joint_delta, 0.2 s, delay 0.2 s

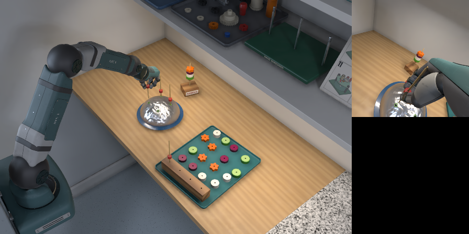R joints -23 35 97 10 26, 639 282 165, -3 27 -96, 100 5 -2, 9, tips 16 34 125, 21 58 125, 4 58 126. Torso joints 676. Camera -37 -920 1316, 40 59 -70, 82 -57 -1

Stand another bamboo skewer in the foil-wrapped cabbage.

R500512506478502491t500507498i500496499m500496499
